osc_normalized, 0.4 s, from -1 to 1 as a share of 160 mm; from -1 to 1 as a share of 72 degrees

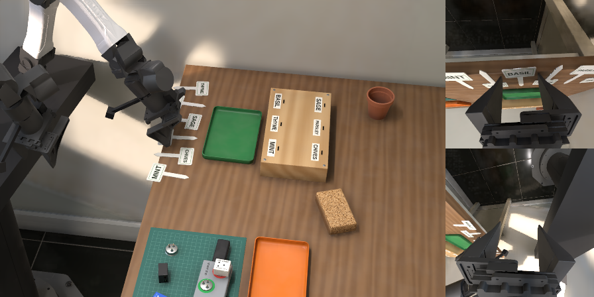R 264 -42 102, 9 32 -94, -99 9 -6, 75. L 474 220 14, 54 15 -83, -26 97 0, 72. Camera 1033 -1029 1299, -22 68 -70, 95 32 0

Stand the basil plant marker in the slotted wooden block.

[-0.002, 0.000, 0.000, 0.000, 0.000, 0.000, -1.00, 0.003, -0.008, 0.000, -0.002, -0.004, -0.001, -0.78]
